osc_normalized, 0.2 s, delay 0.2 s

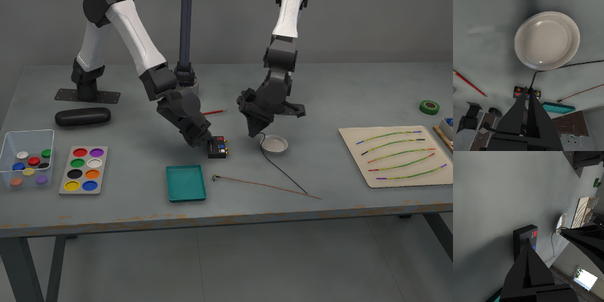R 275 99 30, -9 71 -69, -33 64 70, 0. L 271 218 51, 7 -49 -87, 99 15 -1, 8. Camera 1381 96 865, -78 4 -62, -1 100 7

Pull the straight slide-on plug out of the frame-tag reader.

[-0.007, 0.004, 0.020, -0.004, 0.004, 0.004, 1.00, -0.008, 0.082, -0.036, 0.039, -0.010, -0.027, 1.00]
